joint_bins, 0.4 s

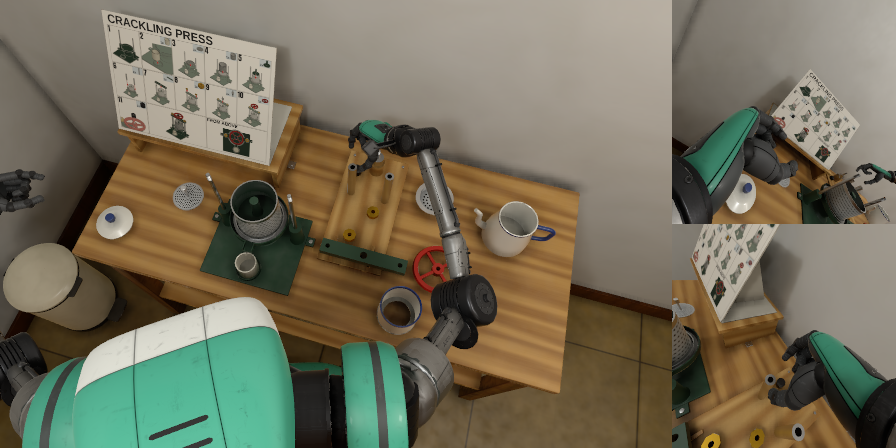R joints 50 41 -31 77 73 -66 -2, 609 -235 198, -8 33 -94, 94 34 4, 33, tips 15 14 124, 16 79 125, 6 44 74, -10 40 67, -21 39 60. L joints 31 45 16 47 112 -82 -3, 529 478 253, 17 -97 -14, -98 -17 0, 24, tips 15 -20 124, 15 -73 126, 6 -44 74, -10 -40 66, -22 -39 59. Torso joints 309. Base. Camera 1 -149 1202, 39 -2 -92, -5 -100 0

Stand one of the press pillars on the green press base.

134 123 115 122 112 126 111 51 128 133 128 128 123 128 128 128 127 128 128 127 128 128 127 128 128 128 128 128 128 128 63 128 128 128 128 128 128 128 128 128 128 128 128 128 128 128 128 128 128 128
